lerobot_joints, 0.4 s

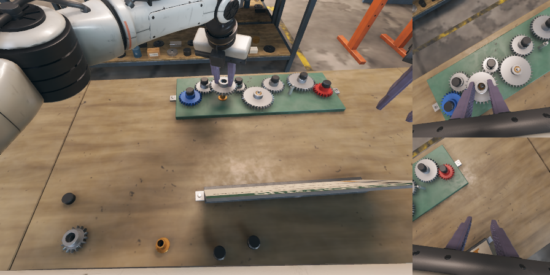R joints 122 73 -115 105 -89 90 69, 448 -429 981, 13 -11 -99, -64 -77 0, 48. L joints 92 -7 -98 44 86 -69 -148, 646 -63 909, 32 -12 -94, -35 -94 0, 31. Torso joints 342. Base. Camera 144 -1 1301, 59 -1 -81, -1 -100 0
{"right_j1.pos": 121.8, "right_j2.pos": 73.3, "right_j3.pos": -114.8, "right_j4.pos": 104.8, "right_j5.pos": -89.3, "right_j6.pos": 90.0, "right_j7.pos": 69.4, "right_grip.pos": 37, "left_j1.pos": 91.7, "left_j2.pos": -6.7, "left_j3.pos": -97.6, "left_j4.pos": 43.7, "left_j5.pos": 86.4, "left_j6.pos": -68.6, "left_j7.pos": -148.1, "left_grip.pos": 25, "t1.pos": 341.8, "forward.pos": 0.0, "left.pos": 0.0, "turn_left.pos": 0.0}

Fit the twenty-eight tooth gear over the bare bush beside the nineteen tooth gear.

{"right_j1.pos": 121.8, "right_j2.pos": 73.3, "right_j3.pos": -114.8, "right_j4.pos": 104.8, "right_j5.pos": -89.3, "right_j6.pos": 90.1, "right_j7.pos": 69.5, "right_grip.pos": 37, "left_j1.pos": 89.3, "left_j2.pos": -7.2, "left_j3.pos": -98.1, "left_j4.pos": 42.7, "left_j5.pos": 85.0, "left_j6.pos": -66.7, "left_j7.pos": -148.2, "left_grip.pos": 0, "t1.pos": 341.9, "forward.pos": 0.0, "left.pos": 0.0, "turn_left.pos": 0.0}
